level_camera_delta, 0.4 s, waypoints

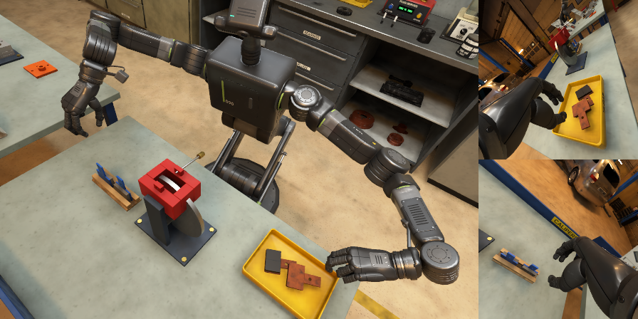R -377 585 605, 0 100 0, -57 0 -82, 37, tips 15 20 124, 24 70 126, 6 73 125, -10 40 66, -22 39 60. L 324 687 262, -37 93 4, 92 37 -11, 21, tips 15 -29 124, 24 -65 125, 6 -65 125, -10 -40 66, -21 -39 60. Base. Camera 828, 8 74 66, 99 -10 0

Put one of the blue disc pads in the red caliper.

R498583472500505499486t500507500i500495500m500493500r500500501l500500500 L499501500500500500499t500500500i500499500m500499500r500500500l500500500 B500500500
